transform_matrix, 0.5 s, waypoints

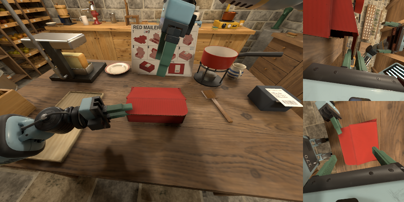R 498 -24 262, -10 23 -97, 99 -1 -10, 110. L 432 73 135, 21 -98 1, -5 0 100, 15. Base. Head 0 46. Camera 225 0 390, 69 0 -72, 0 -100 0
right matrix: 0.030 0.995 -0.099 0.498 0.973 -0.006 0.232 -0.024 0.230 -0.104 -0.968 0.262; gripper: 0.110
left matrix: 0.977 -0.048 0.206 0.432 0.207 -0.001 -0.978 0.073 0.047 0.999 0.009 0.135; gripper: 0.015
base: 0.000 0.000 0.000
head: 0.002 0.805

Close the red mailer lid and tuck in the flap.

right matrix: 0.030 0.995 -0.099 0.498 0.973 -0.006 0.232 -0.024 0.230 -0.103 -0.968 0.261
left matrix: 0.977 -0.052 0.206 0.426 0.207 0.008 -0.978 0.097 0.049 0.999 0.019 0.134; gripper: 0.024
head: 0.004 0.807
